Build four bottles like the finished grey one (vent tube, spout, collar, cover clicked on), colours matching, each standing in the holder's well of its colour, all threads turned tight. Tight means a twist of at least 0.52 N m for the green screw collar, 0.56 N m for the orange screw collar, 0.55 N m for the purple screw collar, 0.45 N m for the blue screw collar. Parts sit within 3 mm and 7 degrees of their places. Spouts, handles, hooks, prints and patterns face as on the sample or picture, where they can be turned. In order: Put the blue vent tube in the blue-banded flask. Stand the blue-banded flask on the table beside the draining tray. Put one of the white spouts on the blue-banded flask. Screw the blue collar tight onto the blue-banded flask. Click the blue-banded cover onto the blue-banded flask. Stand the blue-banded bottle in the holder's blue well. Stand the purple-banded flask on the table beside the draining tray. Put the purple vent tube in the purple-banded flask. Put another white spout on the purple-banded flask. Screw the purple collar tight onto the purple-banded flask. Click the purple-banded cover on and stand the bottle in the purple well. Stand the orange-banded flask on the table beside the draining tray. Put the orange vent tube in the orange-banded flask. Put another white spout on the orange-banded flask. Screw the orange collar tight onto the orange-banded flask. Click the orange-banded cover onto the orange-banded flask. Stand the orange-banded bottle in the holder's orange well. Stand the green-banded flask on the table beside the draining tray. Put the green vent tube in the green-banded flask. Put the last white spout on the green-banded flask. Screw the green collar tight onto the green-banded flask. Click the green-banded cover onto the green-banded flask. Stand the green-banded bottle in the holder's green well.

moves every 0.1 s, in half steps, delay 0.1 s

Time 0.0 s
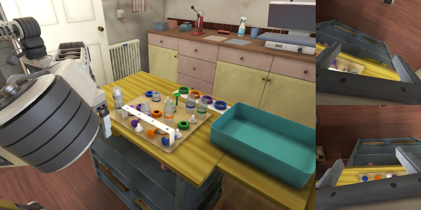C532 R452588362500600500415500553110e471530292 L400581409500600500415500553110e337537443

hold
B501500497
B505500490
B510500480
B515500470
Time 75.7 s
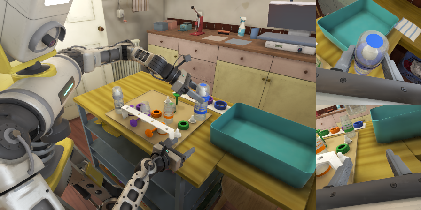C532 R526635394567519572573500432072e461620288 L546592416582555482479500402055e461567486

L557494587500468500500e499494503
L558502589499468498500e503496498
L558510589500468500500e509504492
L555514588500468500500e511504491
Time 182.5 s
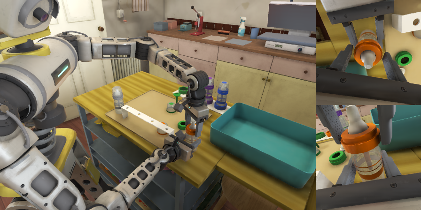C532 R537637406567519572573500432050e459613308 L534625403500600500460500591064e486556455

L500500500500390500500
L499500498500390500500
L500500500500388500500
L500500500500388500500
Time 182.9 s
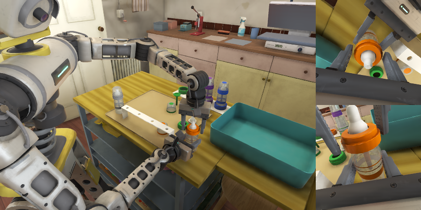C532 R537637406567519572573500432050e459613308 L534625403500600500403500524064e486557455

L501500502500390500500
L501500502502390499500e500498500
L500502500502388499500
L501500497500390500500
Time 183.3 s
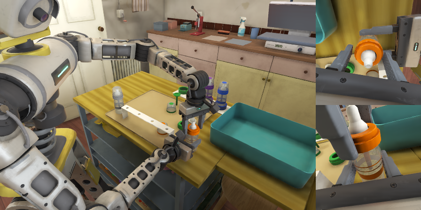C532 R537637405567519572573500432050e459613308 L534625403500600500416500445064e486558455

L500500500500390500500
L500500500500390500500
L500500500500388500500
L500500500500388500500
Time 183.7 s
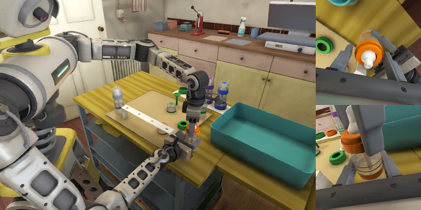C532 R537637405567519572573500432050e459613308 L534625403500600500482500402064e486559455

L500502500502390499500
L500502500502390499500
L500500500500390500500
L500500500500390500500
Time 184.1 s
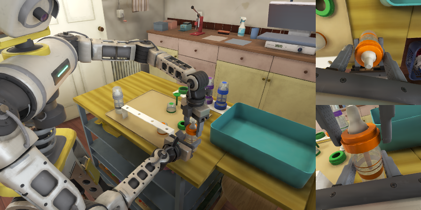C532 R537636405567519572573500432050e459613308 L534625403500600500560500420064e485560455

L500500500500388500500e500500500
L502500499500388500500
L502500499500392500495
L500500500500408500500
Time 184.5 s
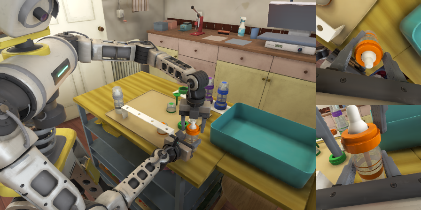C532 R537637405567519572573500432050e458613308 L534625403500600500599500489064e485561455

L500500500500428500482
L500500500500456500500
L501502502500486500500
L501502502500520500500
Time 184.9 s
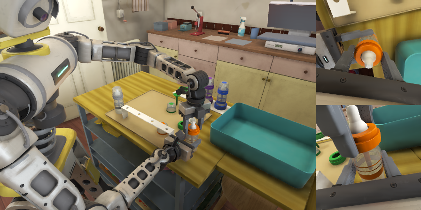C532 R537636405567519572573500432050e458613308 L534625402500600500591500542055e485562455

L501502502500550500500
L500502500500578500500
L500502500500596500500
L500502500500602500500
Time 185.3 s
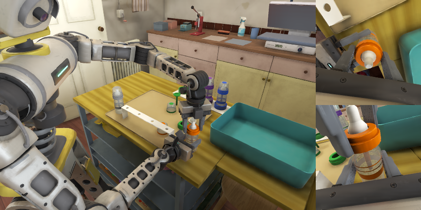C532 R537636405567519572573500432050e458613308 L534625403500600500598500519055e485562455

L500502500500604500500
L500502500500606500500
L500502500500606500500
L500502500500604500500
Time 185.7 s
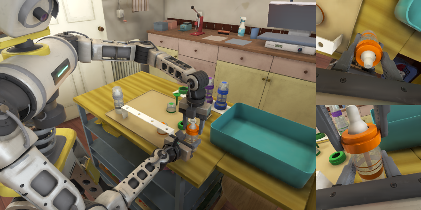C532 R537636405567519572573500432050e458613308 L534625402500600500579500439055e485560455

L500502500500604500500
L498502501500604500500
L499502503500606500500
L501502502500606500500
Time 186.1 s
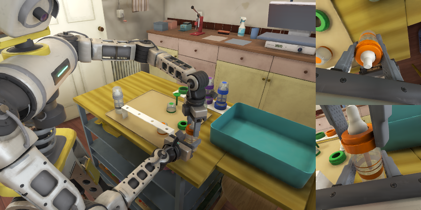C532 R537636405567519572573500432050e458613308 L534625402500600500514500401055e485559455

L501502502500604500500
L501502502500604500500
L501502502500604500500
L501502502500604500500
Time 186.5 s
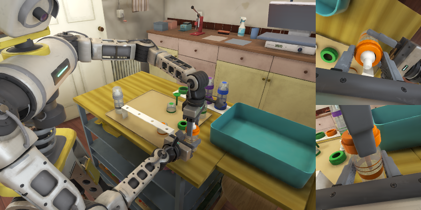C532 R536636406567519572573500432050e458613308 L534625402500600500449500414055e486559455

L501502502500606500500
L501502502500606500500
L501502502500604500500
L501502502500604500500
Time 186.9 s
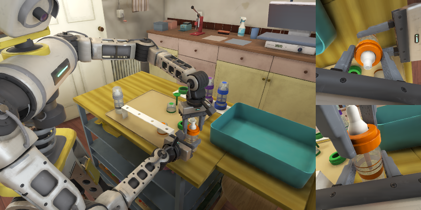C532 R536636406567519572573500432050e459613308 L534625402500600500401500483055e486558455

L501502502500604500500
L501502502500606500500
L501502502500606500500
L501502502500604500500
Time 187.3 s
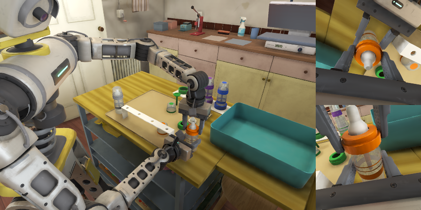C532 R536636406567519572573500432050e459613308 L534625402500600500418500557055e486557455

L501502502500604500500e503488498
L501502502500604500500
L501502502500606500500
L501502502500606500500
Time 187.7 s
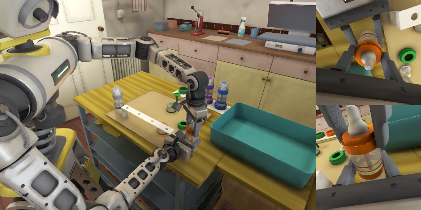C532 R536636406567519572573500432050e459613308 L534625402500600500471500596055e486556455

L501502502500602500500
L503502501500586500500
L503502501500568500500
L500502500500540500500
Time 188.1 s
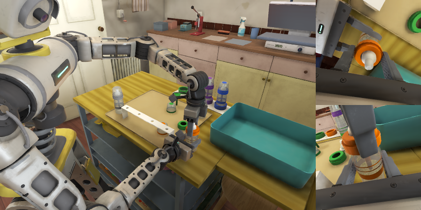C532 R537636406567519572573500432050e459613308 L534625403500600500550500587055e486555455

hold
hold
L501502502500496500510
L503502501500490500509
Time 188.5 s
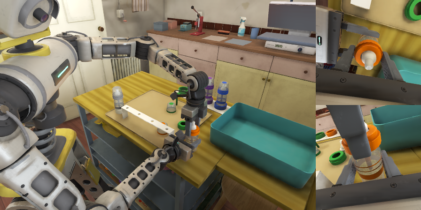C532 R536636406567519572573500432050e459613308 L534625403500600500564500577055e486555455

L502502499500470500500
L499500498500446500500
L499500498500418500500
L500500500500400500500
